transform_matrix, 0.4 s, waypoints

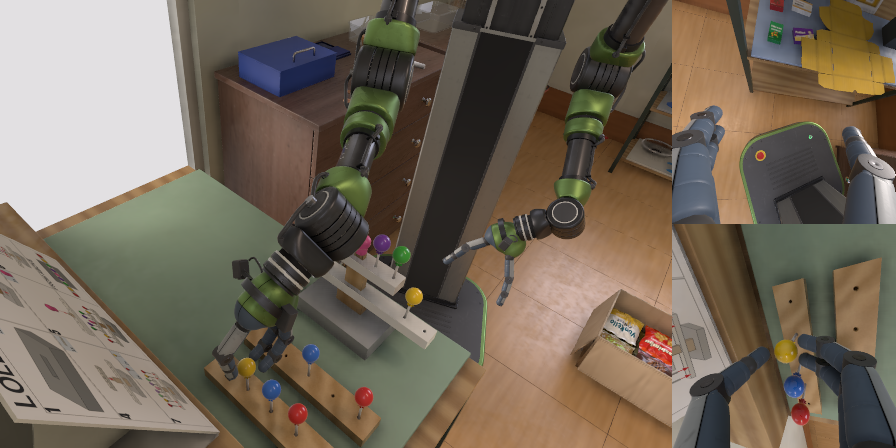R 741 -258 880, 27 -16 -95, -82 47 -31, 31, tips 0 -25 145, 12 23 147, -12 23 147. L 255 83 705, 44 -33 -83, -38 -91 16, 126, tips 0 75 145, 12 -74 147, -12 -74 147. Base. Camera 1063 -89 1455, -74 -16 -65, -29 95 10
right matrix: -0.498 -0.824 0.269 0.741 -0.867 0.472 -0.160 -0.258 0.005 -0.313 -0.950 0.880; gripper: 0.031; thumb: 0.000 -0.025 0.145; index: 0.012 0.023 0.147; middle: -0.012 0.023 0.147
left matrix: 0.814 -0.377 0.441 0.255 -0.244 -0.912 -0.329 0.083 0.526 0.161 -0.835 0.705; gripper: 0.126; thumb: 0.000 0.075 0.145; index: 0.012 -0.074 0.147; middle: -0.012 -0.074 0.147
base: 0.000 0.000 0.000

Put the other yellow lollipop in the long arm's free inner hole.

right matrix: -0.498 -0.824 0.269 0.741 -0.867 0.472 -0.160 -0.259 0.005 -0.313 -0.950 0.880; gripper: 0.018; thumb: 0.000 -0.019 0.145; index: 0.012 0.016 0.147; middle: -0.012 0.016 0.147
left matrix: 0.815 -0.377 0.441 0.255 -0.244 -0.912 -0.330 0.083 0.526 0.161 -0.835 0.705
